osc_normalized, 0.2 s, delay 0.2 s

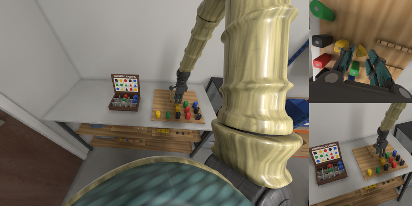R 591 -444 91, 0 0 -100, 88 -47 0, 40. Base. Head -24 46. Camera 124 -33 662, 64 -28 -72, -41 -91 0

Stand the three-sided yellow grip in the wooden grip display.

[-0.004, -0.003, -0.041, 0.000, 0.000, 0.000, 0.29, 0.000, 0.000, 0.000, 0.000, 0.000]
